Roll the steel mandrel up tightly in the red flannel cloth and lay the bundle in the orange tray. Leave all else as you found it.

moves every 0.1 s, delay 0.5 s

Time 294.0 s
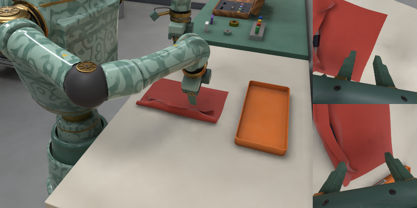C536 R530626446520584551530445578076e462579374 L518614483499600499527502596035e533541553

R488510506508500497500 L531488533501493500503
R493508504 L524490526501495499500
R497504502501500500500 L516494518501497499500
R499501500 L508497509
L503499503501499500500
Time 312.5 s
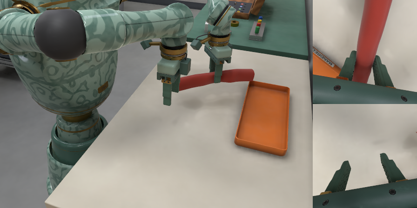C536 R509615421500600500536500593060e457549372 L550629463503600496472505596032e538551535

L532501473497471497500
L530506475497474497500
L519513483498482498500
L509517492499491498500
L503512498
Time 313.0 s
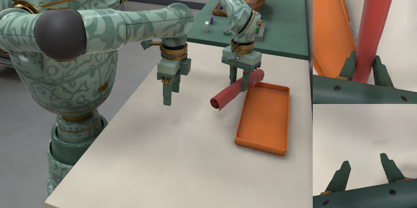C536 R509615420500600500536500593060e457549372 L566628449508600495427509568031e536554517

hold
L499498501500500500500
hold
hold
hold
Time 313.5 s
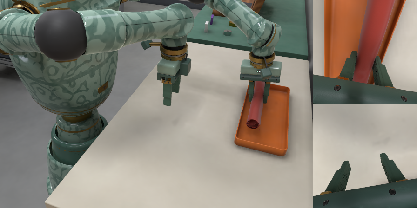C536 R509616420500600500536500593060e457549372 L579634438512599495407513536031e532564500

hold
L501504499
L503511498
L505514498
L505511498
L505509498
L504508498
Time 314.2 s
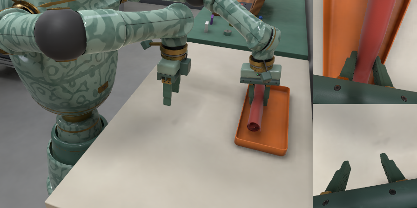C536 R509615420500600500536500593060e457549372 L579635438513599495407514535031e532565500

L502505499
hold
hold
hold
L500498500500500500512
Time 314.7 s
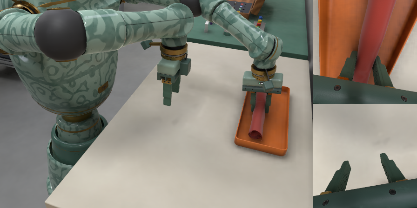C536 R509615421500600500536500593060e457549372 L582642437512599495407513535031e529573494

L500498500500500500525
hold
L499498500
L498489501
L497478502
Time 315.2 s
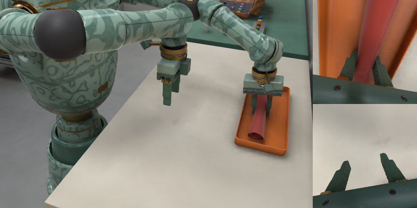C536 R509615421500600500536500593060e457549372 L582644437513599495407514535031e527575493

L493467505
L488461508500500500507
L481460515e512457534
L475463522500500501505e509456540
L471466526e506459540
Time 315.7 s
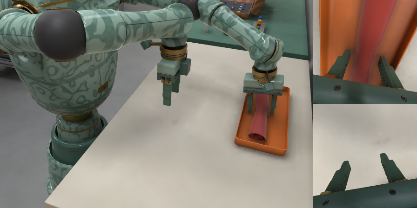C536 R509616420500600500536500593060e457549372 L582642437513599495407514535056e528574493

L472471525e502466534
L478478519
L485484512
L492491507
L497497503500500501503
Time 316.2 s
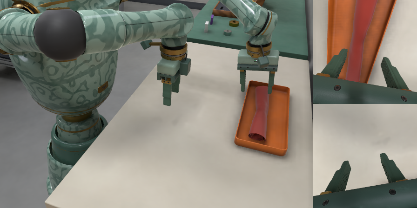C536 R509615420500600500536500593060e457549372 L575623442514599495408515535068e534554509

hold
hold
hold
hold
hold
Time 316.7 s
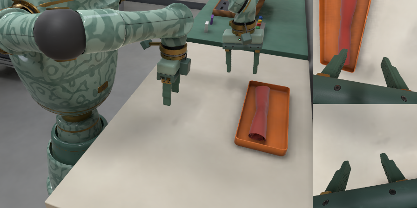C536 R509615421500600500536500593060e457549372 L565613451513599495407514535068e534542521

hold
hold
hold
hold
hold
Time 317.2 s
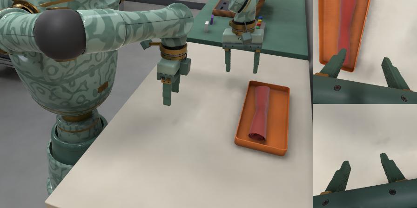C536 R509615421500600500536500593060e457549372 L565613451512599495407513535071e534542521

hold
hold
hold
hold
hold
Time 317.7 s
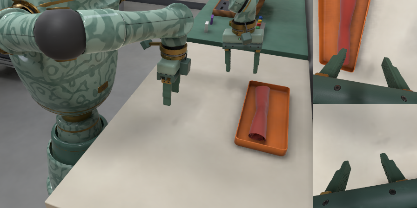C536 R509615421500600500536500593060e457549372 L565613451512599495407513535071e534542521

done
